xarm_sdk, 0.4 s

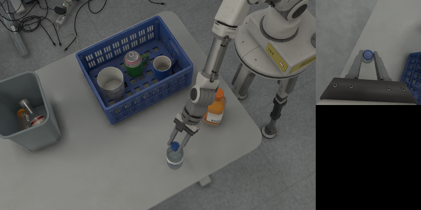R 614 214 213, 51 18 -84, 34 -94 0, 32. Camera 820 557 1439, -17 -38 -91, -88 48 -4
arm.set_servo_cartesian([614.1, 214.0, 213.4, 179.9, -32.7, 19.8])
arm.set_gripper_position(342)

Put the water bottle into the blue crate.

arm.set_servo_cartesian([614.4, 213.7, 215.9, 179.8, -32.7, 19.8])
arm.set_gripper_position(0)
